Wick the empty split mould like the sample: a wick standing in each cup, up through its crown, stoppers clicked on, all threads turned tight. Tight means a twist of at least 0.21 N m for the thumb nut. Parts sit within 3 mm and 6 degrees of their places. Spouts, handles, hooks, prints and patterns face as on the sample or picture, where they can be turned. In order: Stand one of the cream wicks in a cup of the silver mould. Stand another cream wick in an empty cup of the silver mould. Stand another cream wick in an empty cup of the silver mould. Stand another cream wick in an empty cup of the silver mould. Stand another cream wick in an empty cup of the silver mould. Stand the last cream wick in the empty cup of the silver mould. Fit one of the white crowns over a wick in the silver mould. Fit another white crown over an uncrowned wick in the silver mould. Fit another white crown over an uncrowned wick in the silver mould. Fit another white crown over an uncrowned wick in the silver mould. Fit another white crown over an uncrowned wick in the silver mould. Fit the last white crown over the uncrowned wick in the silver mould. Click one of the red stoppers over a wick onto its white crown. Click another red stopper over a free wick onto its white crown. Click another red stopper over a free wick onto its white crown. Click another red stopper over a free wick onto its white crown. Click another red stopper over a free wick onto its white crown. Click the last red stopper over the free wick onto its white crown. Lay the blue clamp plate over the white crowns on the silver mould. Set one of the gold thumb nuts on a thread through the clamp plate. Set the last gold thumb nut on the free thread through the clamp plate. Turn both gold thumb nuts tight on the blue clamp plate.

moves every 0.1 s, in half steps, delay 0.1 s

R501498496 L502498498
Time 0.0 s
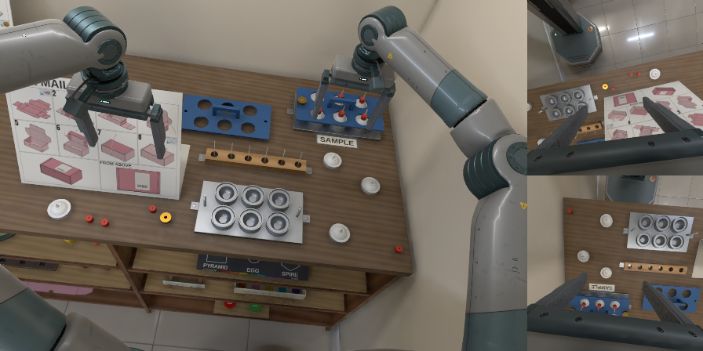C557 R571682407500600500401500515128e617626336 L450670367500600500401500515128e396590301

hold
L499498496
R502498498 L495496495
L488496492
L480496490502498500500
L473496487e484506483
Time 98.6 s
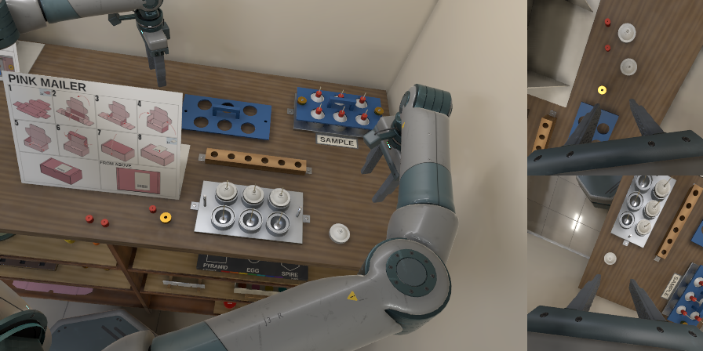C557 R585689365500600500480500598067e556621284 L446713465500600500455500590067e372642421

L490492500500502500500
L482488500500504500515
L456496505500512500500
L431512510500520498500
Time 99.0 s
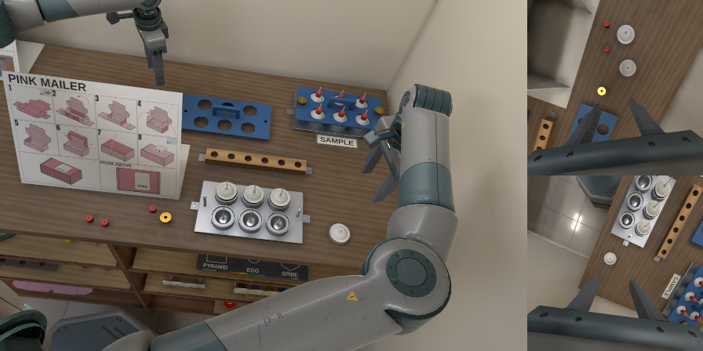C557 R585689365500600500480500598067e556621284 L443712465499600500458500591067e370641421

L405534515500526498500
L391552518500530498500
L393564515500530500500
L405566513500528500500
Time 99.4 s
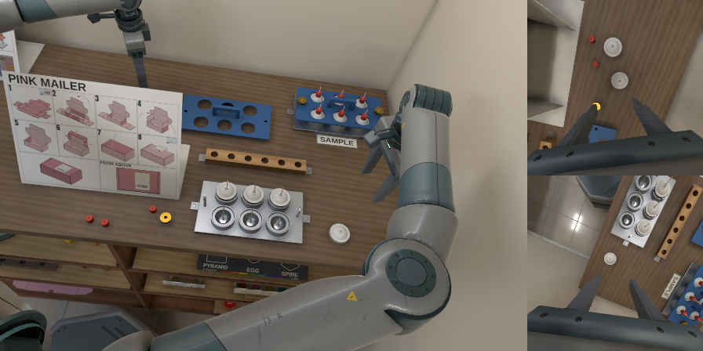C557 R585689365500600500480500598067e556621284 L430717468500600500470500595082e360644422

L432560507500520500500
L460546504e479516496
L480530502e495510497
L492514500
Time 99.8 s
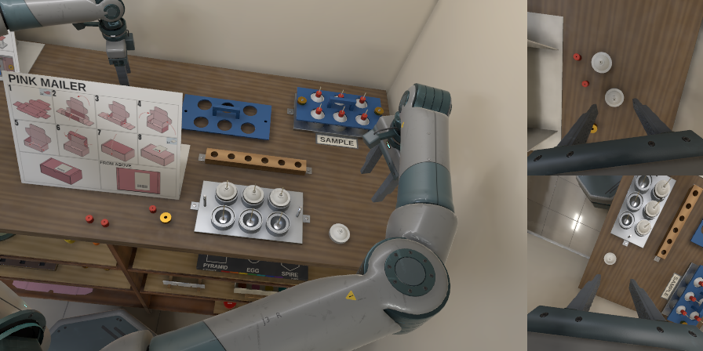C557 R585689365500600500480500598067e556621284 L420727470500600500480500598082e349648421

hold
hold
hold
hold
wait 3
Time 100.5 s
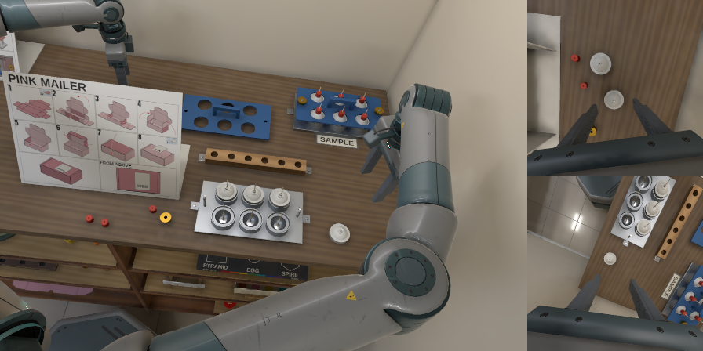C557 R585689365500600500480500598067e556621284 L419728470500600500480500598082e349649421

L501498496
hold
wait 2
L499506496
L501518494
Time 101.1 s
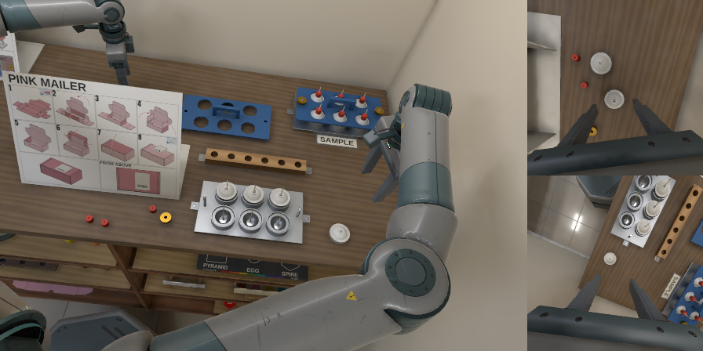C557 R585689365500600500480500598067e556621284 L420728469500600500480500598082e349649421

L500536492
L498552492
L497556495
L497550496
